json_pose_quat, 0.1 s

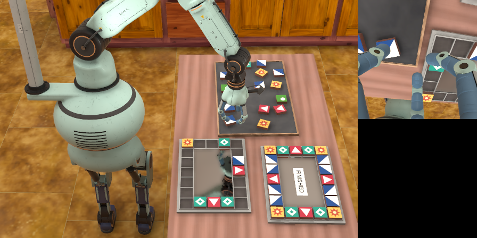R -126 -503 851, -2 1 -100, -95 33 3, 50, tips 0 -52 147, 20 12 146, -20 11 147. Base. Camera -1450 -435 2104, 72 7 -69, 6 -100 -4
{"arm": {"position": [-0.126, -0.503, 0.851], "rotation": [0.008, 0.581, -0.814, -0.010], "gripper": 0.050, "thumb": [0.000, -0.052, 0.147], "index": [0.020, 0.012, 0.146], "middle": [-0.020, 0.011, 0.147]}, "base": [0.000, 0.000, 0.000]}

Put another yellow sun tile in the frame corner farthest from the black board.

{"arm": {"position": [-0.073, -0.521, 0.851], "rotation": [0.005, 0.561, -0.828, -0.007], "gripper": 0.049, "index": [0.020, 0.012, 0.147]}}
